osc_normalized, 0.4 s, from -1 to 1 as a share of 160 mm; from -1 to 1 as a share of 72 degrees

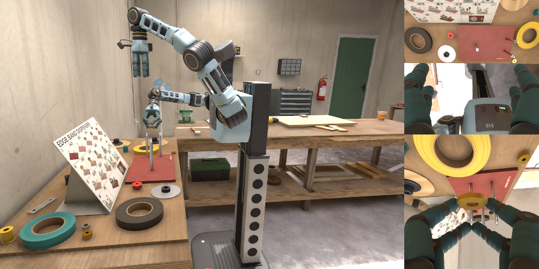R 443 -228 1002, 8 66 -75, -99 12 0, 33, tips 19 -24 131, 19 26 131, -19 8 127, -19 -8 126. L 448 118 1301, 0 0 -100, 0 -100 0, 112, tips 19 66 131, 19 -66 131, -19 -66 131, -19 66 131. Base. Camera 336 1197 1322, -13 -96 -26, -99 13 2

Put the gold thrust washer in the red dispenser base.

[-0.006, 0.618, 0.240, -0.003, 0.003, -0.159, 0.66, 0.000, 0.000, 0.000, 0.000, 0.000, 0.000, 0.000, 0.000, 0.000, 0.000, 0.000, 0.000, 0.000, 0.000, 0.000, 0.000, 0.000, 0.000, -1.00, 0.000, 0.000, 0.000, 0.000, 0.000, 0.000, 0.000, 0.000, 0.000, 0.000, 0.000, 0.000, 0.000, 0.000, 0.000]
